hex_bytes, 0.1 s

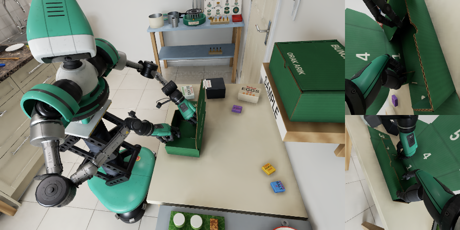R -109 712 578, 12 99 -4, 88 -9 47, 54, tips 20 38 125, 24 107 124, 6 108 124, -10 40 66, -21 39 59. L 35 737 723, 50 83 24, -28 -10 95, 0, tips 13 -38 123, 22 -52 124, 5 -49 125, -10 -43 56, -22 -42 51. Base. Camera 784, -8 69 72, 99 11 0

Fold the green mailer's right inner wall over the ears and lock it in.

7FB7FD8018857B280475D800800800800800800800800800800800800800800800800800800800800800FFF8008008008087F480B800800800800800800800800800800800800
